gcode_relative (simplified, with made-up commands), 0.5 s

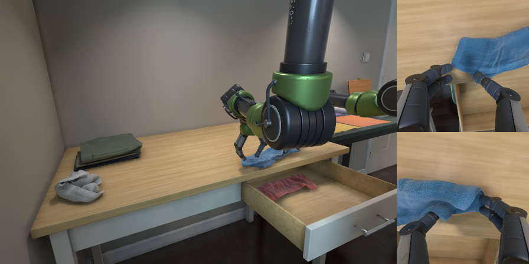R 505 -186 842, 14 0 -99, 22 -97 3, 60, tips 0 -39 145, 12 38 147, -12 38 147. L 460 61 872, 14 -4 -99, -18 -98 1, 39, tips 0 29 146, 12 -28 146, -12 -27 146. Base. Camera -201 533 1184, 90 -36 -26, -38 -92 -5

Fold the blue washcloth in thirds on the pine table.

T1 G91 G1 X0.0 Y0.0 Z0.0 A0.0 B0.0 C0.0 S59.5
T2 G91 G1 X9.4 Y-9.5 Z-19.1 A-1.6 B0.1 C-6.7 S39.6
